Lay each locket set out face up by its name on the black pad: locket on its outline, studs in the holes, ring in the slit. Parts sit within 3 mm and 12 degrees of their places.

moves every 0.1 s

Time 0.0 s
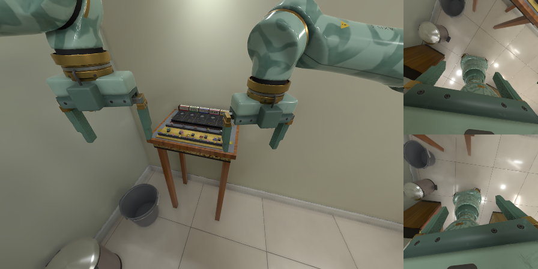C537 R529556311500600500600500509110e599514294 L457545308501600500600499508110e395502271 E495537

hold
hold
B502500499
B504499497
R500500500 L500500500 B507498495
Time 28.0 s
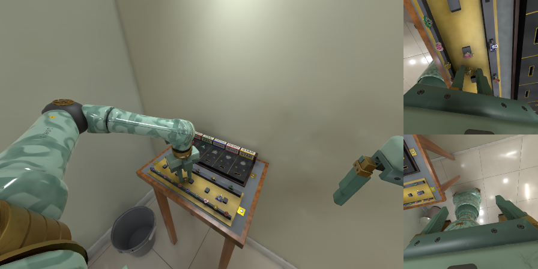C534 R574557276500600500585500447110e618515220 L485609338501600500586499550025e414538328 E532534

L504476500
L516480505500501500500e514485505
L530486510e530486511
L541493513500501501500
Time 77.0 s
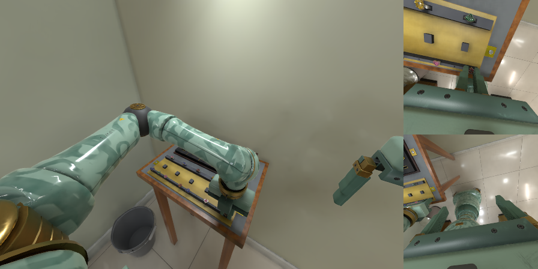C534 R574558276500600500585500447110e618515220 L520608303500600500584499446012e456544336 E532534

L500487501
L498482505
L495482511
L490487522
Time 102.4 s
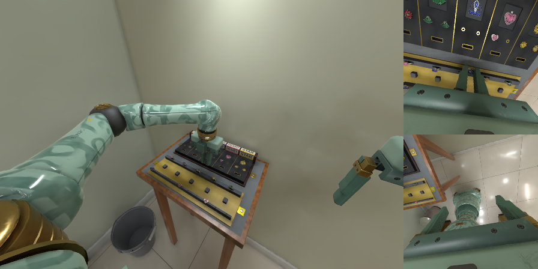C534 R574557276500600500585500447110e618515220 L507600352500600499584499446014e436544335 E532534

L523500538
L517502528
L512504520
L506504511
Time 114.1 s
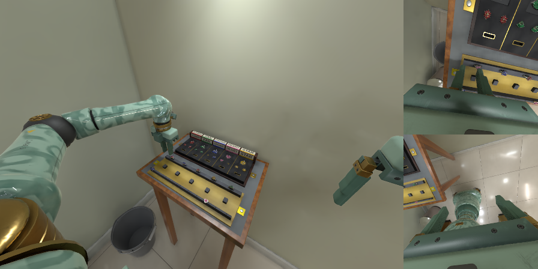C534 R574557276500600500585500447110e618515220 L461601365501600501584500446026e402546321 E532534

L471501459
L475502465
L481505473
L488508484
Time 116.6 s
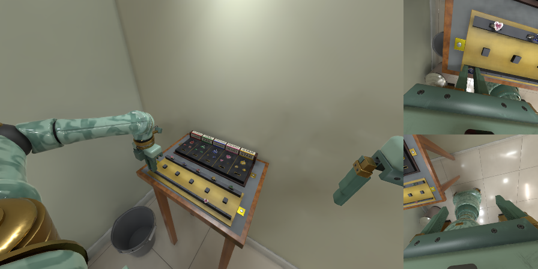C534 R574557276500600500585500447110e618515220 L450607349501600500584499446014e389545309 E532534

L505482502
L511482504
L521487507
L531493511
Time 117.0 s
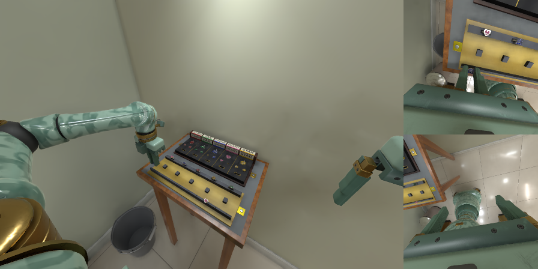C534 R574557276500600500585500447110e618515220 L454601350501600500584499446014e392545313 E532534

L540497515e532501529
L543499516
L545499517
L545500516
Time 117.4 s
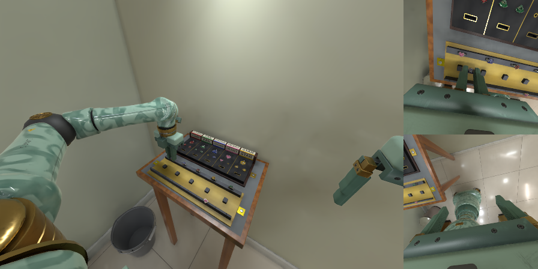C534 R574557276500600500585500447110e618515220 L472600357500600499584499446014e407546324 E532534

L546500516
L545499516
L546499517
L544500517
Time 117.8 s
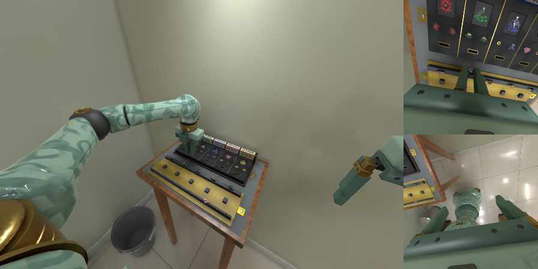C534 R574557276500600500585500447110e618515220 L491600364500600499584499446014e425546333 E532534

L541500515
L535500513
L526502509
L518504506
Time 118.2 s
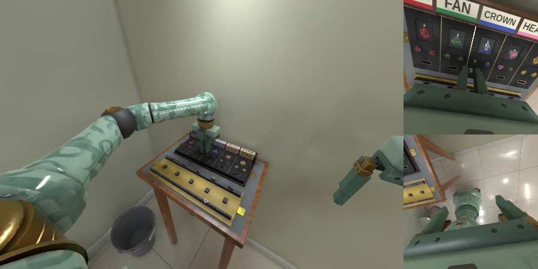C534 R574557276500600500585500447110e618515220 L506600369500600499584499446014e441547336 E532534

L509505503
L503503501
L499501500
hold
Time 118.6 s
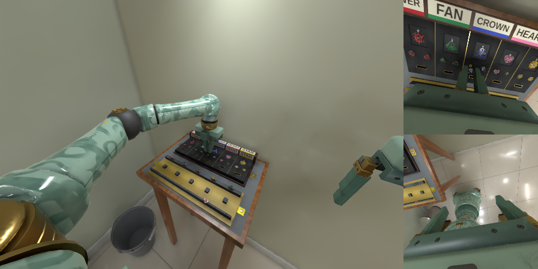C534 R574557276500600500585500447110e618515220 L509602370501600500584499446014e444548336 E532534

L499500500
hold
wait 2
L500504499
L500508499
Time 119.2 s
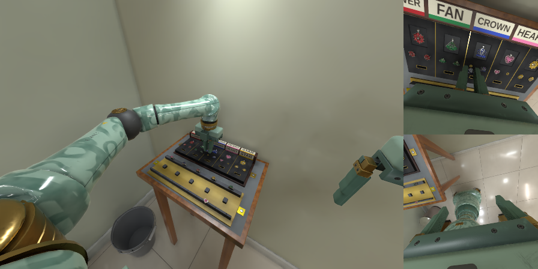C534 R574557276500600500585500447110e618515220 L509602370501600500584499446014e444548336 E532534

L500509500
L499506500
L499504499
L500503499
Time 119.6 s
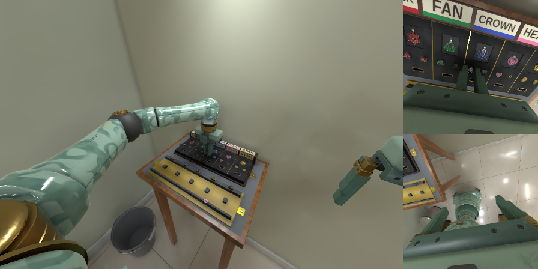C534 R574557276500600500585500447110e618515220 L508605370501600500584499446014e444550336 E532534

L500504500
L500505500
L499504500
L499502499
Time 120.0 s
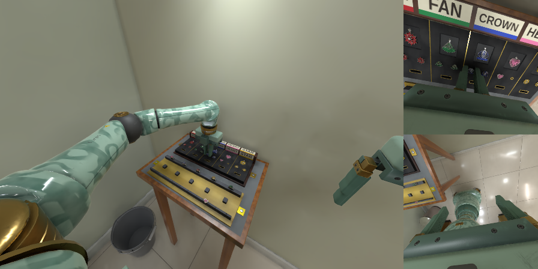C534 R574557276500600500585500447110e618515220 L509607370501600500584499446014e444551336 E532534

hold
L500500500
hold
hold
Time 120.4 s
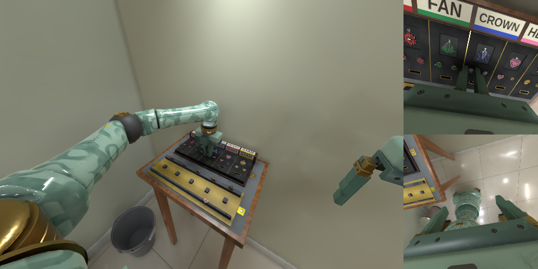C534 R574557276500600500585500447110e618515220 L509608370501600500584499446014e444551336 E532534

L499499499501500500510
L499499499501500500504
L500499500500500500500
L500495500
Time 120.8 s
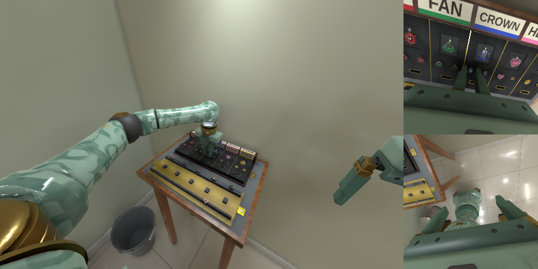C534 R574557276500600500585500447110e618515220 L508608370501600500584499446018e444551336 E532534

L500491498500500500508
L499485492
L498483483
L498487471
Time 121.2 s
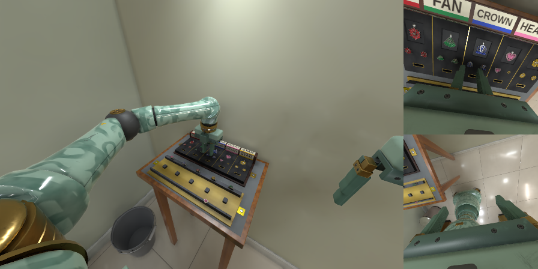C534 R574557276500600500585500447110e618515220 L508602367501600500584499446026e442548336 E532534

L497495460
L497498450
L496499444
L496500442
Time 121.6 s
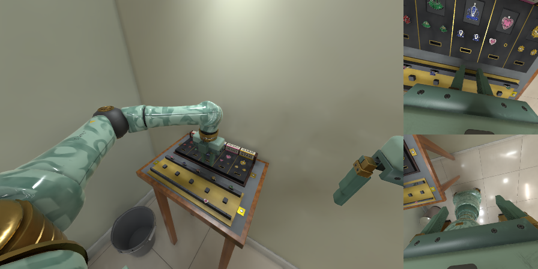C534 R574557276500600500585500447110e618515220 L507601348501600501584500446026e435546335 E532534

L495500442
L496500443
L496500444
L497502451
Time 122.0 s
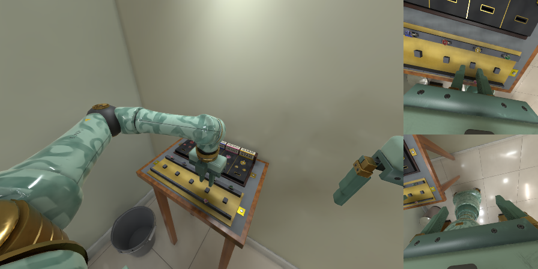C534 R574557276500600500585500447110e618515220 L505601324501600501584500446026e433544335 E532534

L497505462
L499508476
L499508489
L500505496
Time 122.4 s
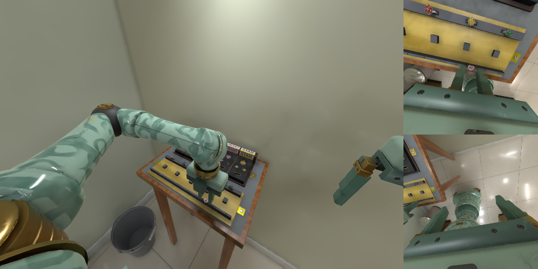C534 R574557276500600500585500447110e618515220 L504604313500600500584500446026e435545335 E532534

hold
hold
hold
hold
L500503500
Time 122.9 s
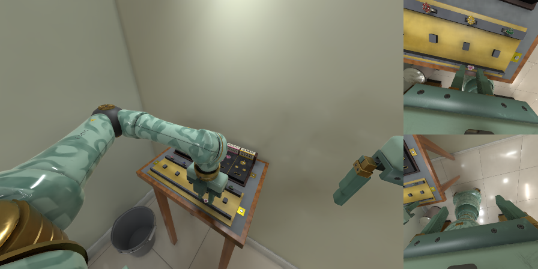C534 R574557276500600500585500447110e618515220 L505605313501600500584500446026e435545335 E532534

L500506500
L500508500
L500506500
L500504499
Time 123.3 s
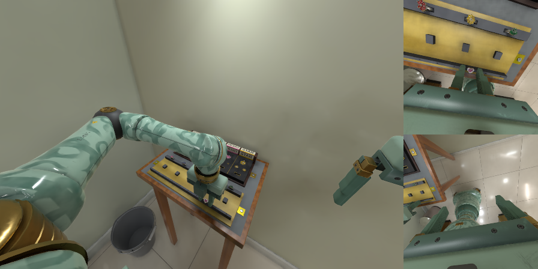C534 R574557276500600500585500447110e618515220 L505607313500600500584500446026e436547335 E532534

hold
hold
L499500500
L499500500500500500483
hold
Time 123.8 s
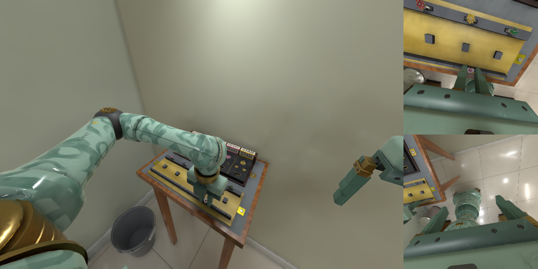C534 R574557276500600500585500447110e618515220 L505608313501600500584499446014e435547335 E532534

hold
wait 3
L500494500500500500490
L500487501
L503482505
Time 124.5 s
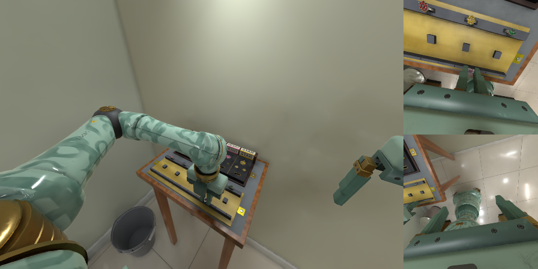C534 R574557276500600500585500447110e618515220 L505606313501600500584499446014e435545335 E532534

L508481512
L515486524
L520494534
L525498542
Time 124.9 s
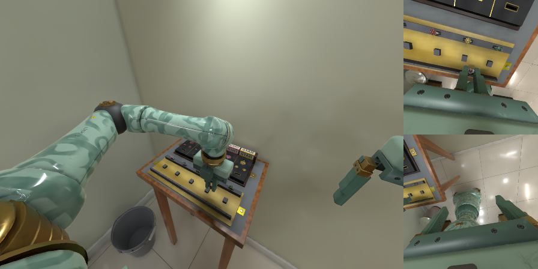C534 R574557276500600500585500447110e618515220 L510600323500600499584499446014e439542336 E532534

L528499546
L529500549
L528500548
L526500544
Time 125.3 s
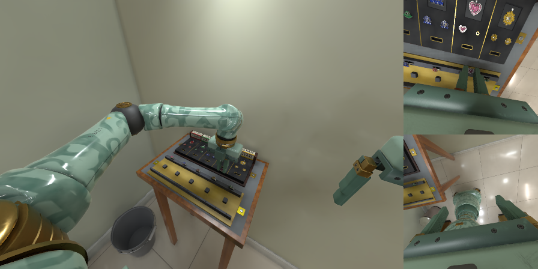C534 R574557276500600500585500447110e618515220 L522600342500600499584499446014e449544336 E532534

L523500538
L517502529
L511504520
L506505510
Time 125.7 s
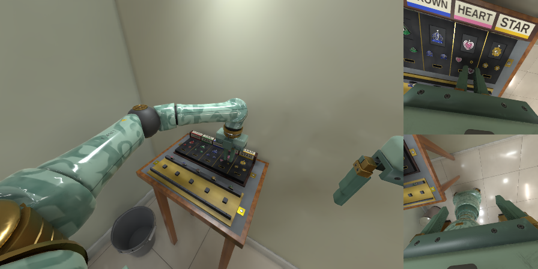C534 R574557276500600500585500447110e618515220 L530601355500600499584499446014e459545336 E532534

L502504503
hold
hold
hold
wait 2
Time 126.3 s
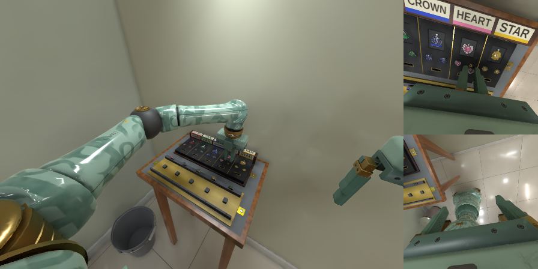C534 R574557276500600500585500447110e618515220 L530602356501600500584499446014e460546335 E532534

L500504500500497500500
L500508500500494500500
L500509500500495500500
L500506500
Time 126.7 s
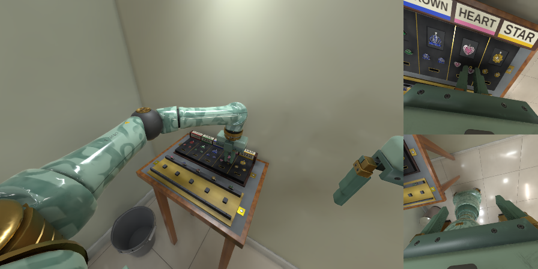C534 R574557276500600500585500447110e618515220 L530604356501600500587499451014e460547335 E532534

L499504499
L499503499
L500504500
L500505500
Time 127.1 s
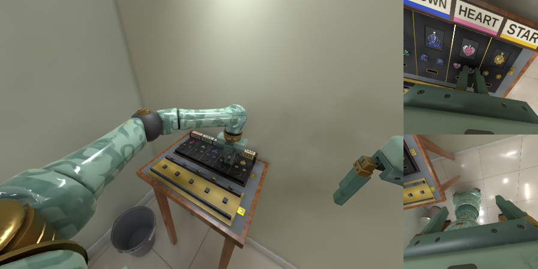C534 R574557276500600500585500447110e618515220 L530606356501600500587499451014e460548335 E532534

L500504499
L499502499
hold
hold
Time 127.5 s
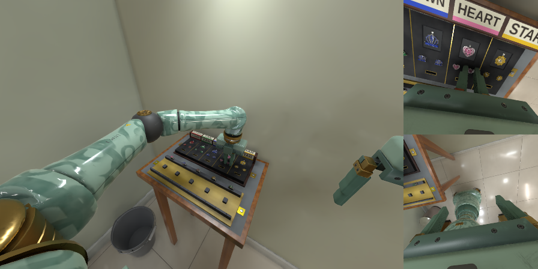C534 R574557276500600500585500447110e618515220 L530608356501600500587499451014e460549335 E532534

hold
L500499500500500500510
L500499500500500500504
hold
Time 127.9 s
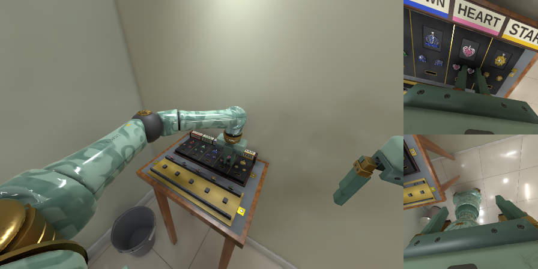C534 R574557276500600500585500447110e618515220 L530608356501600500587499451018e460549335 E532534

hold
L500497499
L500493499
L497488497500500500508
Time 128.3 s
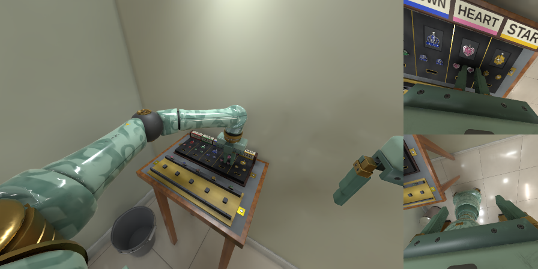C534 R574557276500600500585500447110e618515220 L530606356501600500587499451020e460548335 E532534

L494485493
L488486486500501500500e484495502
L482491479500502500500
L476496472500503500500
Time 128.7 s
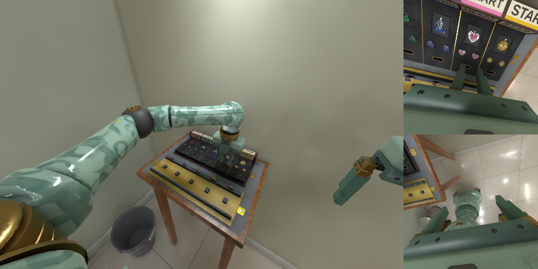C534 R574558276500600500585500447110e618515220 L525601349501600500586499449026e454546336 E532534

L472499467
L473500467499502500500
L477501471499502500500
L483503480499502501500
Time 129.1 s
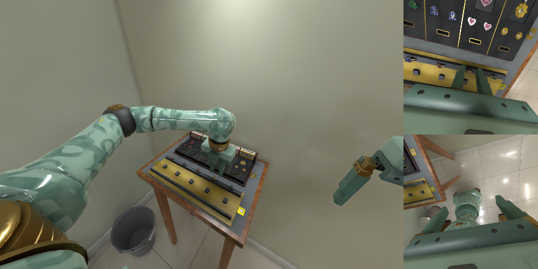C534 R574557276500600500585500447110e618515220 L514602337501600500585499447026e442545336 E532534

L490504488
L496504495
hold
hold
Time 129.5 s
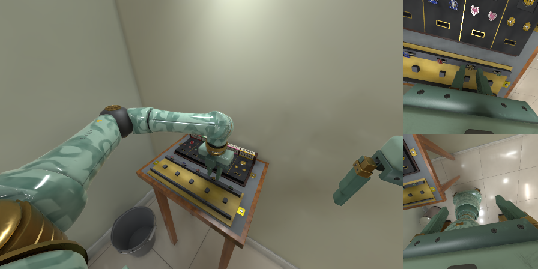C534 R574557276500600500585500447110e618515220 L513603335500600500584499446026e440546336 E532534

hold
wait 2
L500503499
L499506499
L499507500
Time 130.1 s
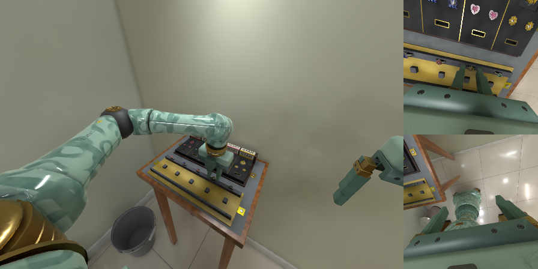C534 R574557276500600500585500447110e618515220 L513605335500600500584500446026e440546336 E532534

L500506500
L500504499
hold
hold
L500500500500501499474
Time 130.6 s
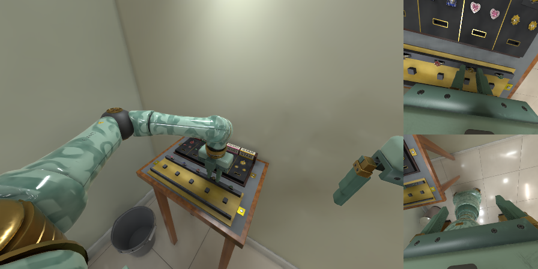C534 R574557276500600500585500447110e618515220 L513606335500600500584499446026e440547336 E532534

hold
L499500500500500500500
hold
hold
hold
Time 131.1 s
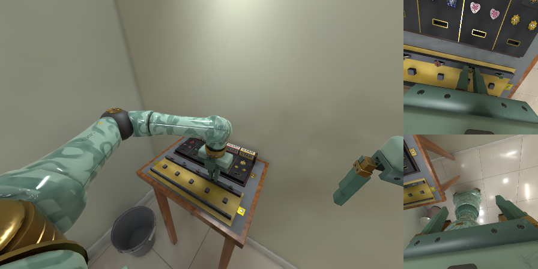C534 R574558276500600500585500447110e618515220 L513606335501600500584499446012e439548336 E532534

L500493499
L501487500
L506481501
L513480503
